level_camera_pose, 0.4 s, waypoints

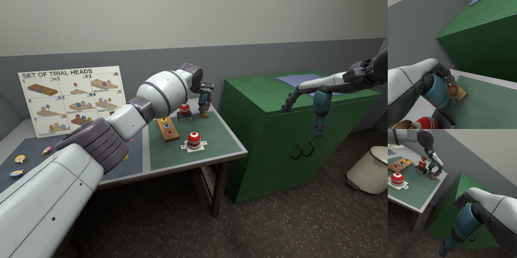R 351 275 410, 0 100 0, -19 0 98, 119, tips 21 -14 152, 30 130 154, 6 130 155. L 54 426 736, 0 100 0, -42 0 -91, 29, tips 21 -33 153, 34 -83 154, 9 -82 154. Base. Camera 474, 0 61 79, 100 0 0
R588569352500600500481500598119t500500500i500500500m500500500 L514607434500600500458500409029t500500500i500500500m500500500 B500500500

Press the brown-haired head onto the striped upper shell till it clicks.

L513592431500600500462500407014t503474492i498514497m499513495
